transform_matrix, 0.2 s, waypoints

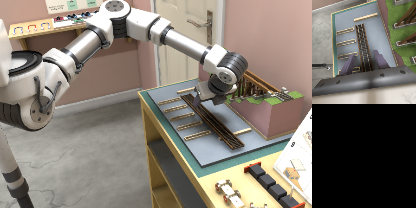R 750 90 72, 0 63 -78, 100 0 0, 56. Camera 343 -673 589, 26 82 -52, 94 -34 -7
matrix: -0.003 1.000 0.000 0.750 0.777 0.002 0.630 0.090 0.630 0.002 -0.777 0.072; gripper: 0.056

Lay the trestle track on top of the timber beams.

matrix: -0.001 1.000 -0.001 0.749 0.778 0.002 0.628 0.088 0.628 0.000 -0.778 0.061
